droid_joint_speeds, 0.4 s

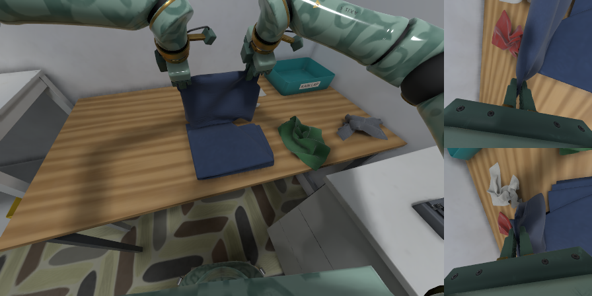R joints 110 29 -83 85 -136 96 106, 674 -135 1011, 50 8 -86, -85 -17 -51, 8. L joints 133 16 -113 87 -116 85 -33, 636 76 1013, 50 9 -86, -85 -15 -51, 8. Torso joints 219. Base. Head -5 52. Camera 195 -7 1245, 61 -5 -79, -9 -100 0

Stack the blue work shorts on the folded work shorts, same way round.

[-0.04, 0.14, -0.01, 0.31, -0.06, 0.03, 0.15, 0.95, 0.02, 0.04, 0.01, 0.24, -0.05, 0.02, 0.17, 0.95, 0.000, 0.000, 0.000, 0.000, 0.00, 0.00]
